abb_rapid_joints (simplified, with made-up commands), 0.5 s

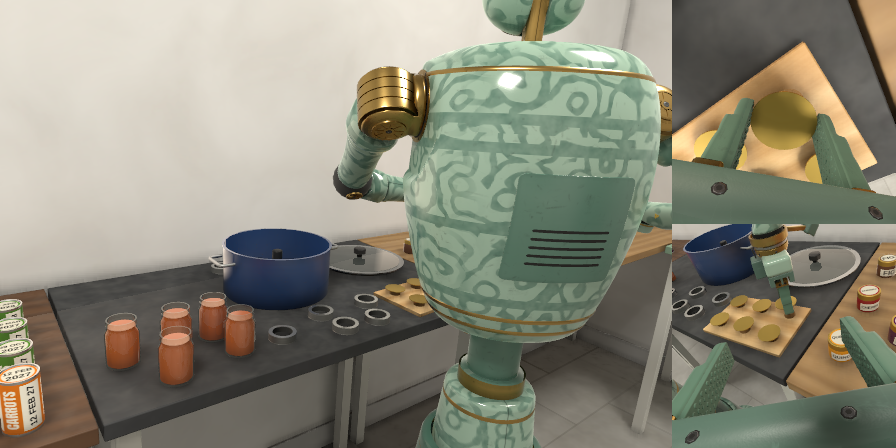R joints -29 59 7 114 147 -59 104, 325 -264 190, 34 89 -29, 93 -36 0, 90. L joints 59 8 -85 79 87 -101 90, 415 -7 49, 1 0 -100, -23 -97 -1, 50. Torso joints 437. Base. Camera -808 419 479, 96 -11 -25, -10 -99 6
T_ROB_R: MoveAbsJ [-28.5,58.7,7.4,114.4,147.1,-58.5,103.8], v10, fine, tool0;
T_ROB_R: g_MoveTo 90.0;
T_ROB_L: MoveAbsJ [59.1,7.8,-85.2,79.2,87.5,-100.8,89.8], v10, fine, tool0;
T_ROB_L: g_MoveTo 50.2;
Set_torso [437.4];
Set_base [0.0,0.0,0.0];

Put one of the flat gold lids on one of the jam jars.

T_ROB_R: MoveAbsJ [-28.5,58.7,7.4,114.4,147.1,-58.6,103.8], v10, fine, tool0;
T_ROB_L: MoveAbsJ [65.6,26.7,-80.7,93.7,98.9,-106.9,83.9], v300, fine, tool0;
T_ROB_L: g_MoveTo 40.3;
